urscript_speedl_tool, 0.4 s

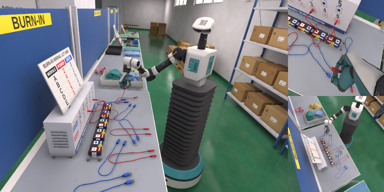R -90 598 1321, 51 82 -26, -85 52 -4, 1, tips 18 35 106, 18 56 108, 7 45 62, -10 43 55, -22 42 51. Base. Camera 1619, 3 44 90, 100 -8 0

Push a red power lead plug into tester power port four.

speedl(in_tool([-0.003, -0.004, -0.001, 0.00, 0.01, 0.00]), a=5)
rq_move(254)
set_thumb([0.000, 0.000, 0.000])
set_index([0.000, 0.000, 0.000])
set_middle([0.000, 0.000, 0.000])
set_ring([0.000, 0.000, 0.000])
set_little([0.000, 0.000, 0.000])
set_base([0.079, 0.072, -0.137])
